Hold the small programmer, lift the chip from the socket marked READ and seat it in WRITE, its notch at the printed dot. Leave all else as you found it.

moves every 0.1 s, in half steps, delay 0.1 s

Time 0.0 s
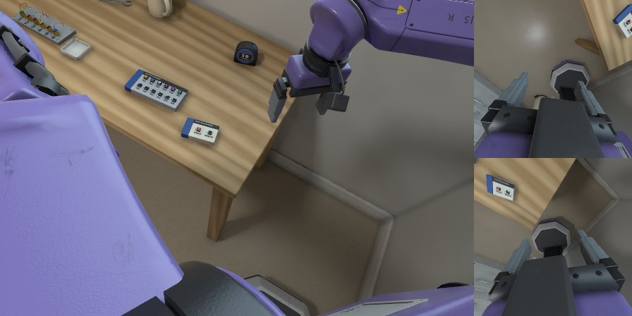C562 R546614336500600500597500526094e622548301 L451611300500600500597500526094e500527238

hold
R496502501 L503502505502498499500
R491504504500502500500 L508508510504496495481
R477510508500508500500 L520518524509490488500
R460516516500512500487 L530528541515486481481
R440524523500516500500 L545542562522478473500
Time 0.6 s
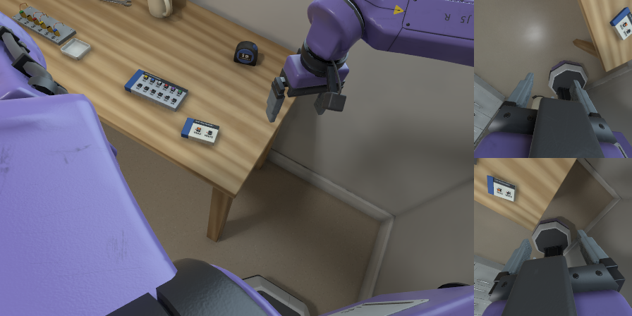C562 R545615337500600500597500525094e620549301 L452612302502600502596497528075e499527239

R424532529500520500487 L555554579525474468482
R413540532500522500500 L564562592529470462500
R408544535500524500486 L569566597531470463481e444514539
R405548536502522501500 L570568600531470461500e439520541
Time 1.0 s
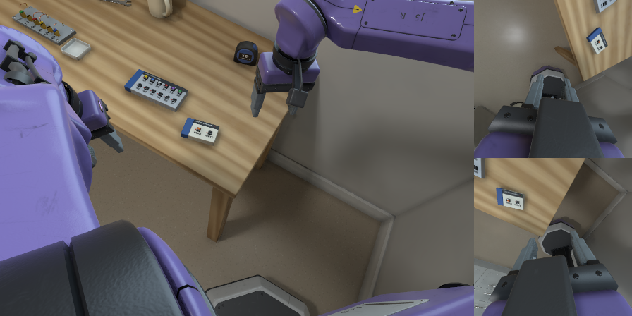C562 R532620342501600499599499512055e604553306 L462621316520596519588474540024e489528244

R405550536501522502487 L570570600533468461481
R408556535501522502500 L568572599533468461500
R410558536501524502487 L566574599533468461500
R414564535502524501500 L565576596533470461500
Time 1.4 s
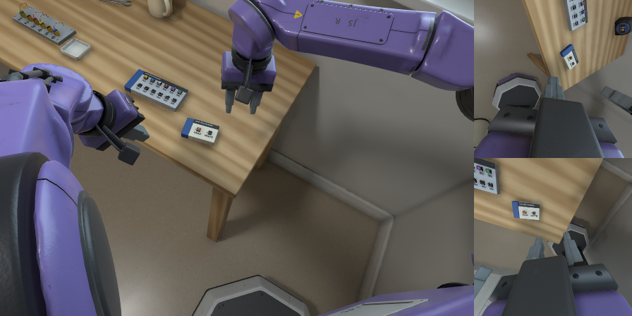C562 R518628347500600499600500501041e591560308 L472632331533586538574451547000e480532250

R418570534502524501487 L561578595531468461500e362584550
R428574528502522501500 L555576587531468463500e349610544
R440574523502522501500 L546572577528470464500e354628535
R454570517502520501500 L535566561525472468500e390624532
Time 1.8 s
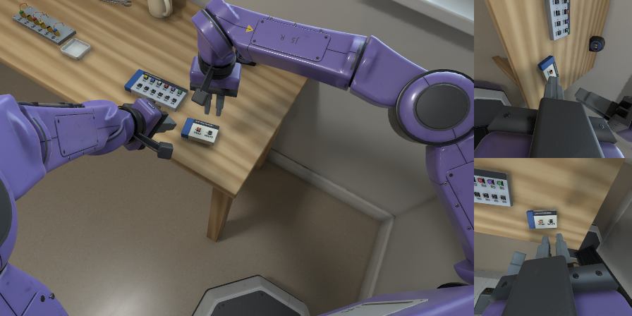C562 R503640353500600499599499486015e571576307 L484646349543567561549426547000e454550260

R468564512502518501500 L524560548522476473500e440604538
R481554507501514502500 L517550538520480479500e481576538
R492540506501510502500 L512536526516484486500
R497526503 L506522516511490491500
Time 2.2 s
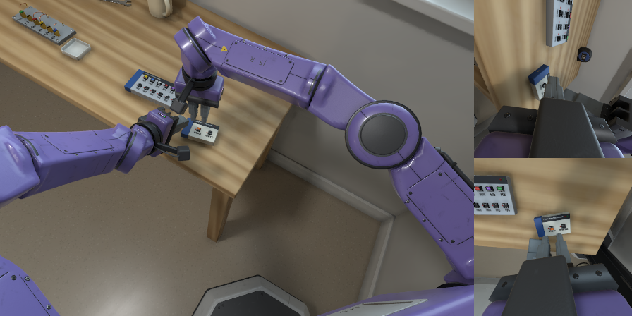C562 R498650354501600500597499477015e565584305 L488655356544553572532416543000e446562265

L502510507
hold
hold
hold
